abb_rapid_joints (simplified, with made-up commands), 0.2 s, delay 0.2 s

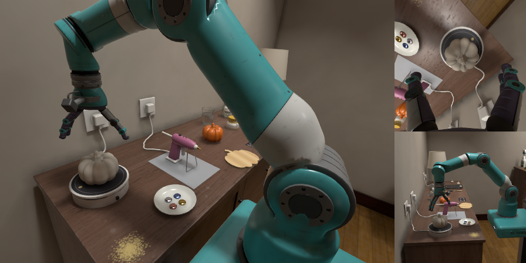R joints -11 37 71 -25 86 -56, 515 89 174, 0 0 -100, 74 67 0, 106, tips 0 -74 116, 10 73 117, -10 73 117. Torso joints 519. Camera 48 284 400, 55 -73 -40, -78 -63 7
MoveAbsJ [-11.0,36.9,70.6,-25.0,86.3,-56.1], v10, fine, tool0;
g_MoveTo 105.9;
Set_thumb [0.0,-74.2,116.1];
Set_index [9.7,72.7,117.1];
Set_middle [-9.7,72.7,117.1];
Set_torso [519.4];

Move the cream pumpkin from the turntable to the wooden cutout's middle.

MoveAbsJ [-11.2,37.1,71.9,-24.2,83.9,-54.0], v30, fine, tool0;
Set_thumb [0.0,-74.6,116.3];
Set_index [9.7,73.1,116.7];
Set_middle [-9.7,73.1,116.7];
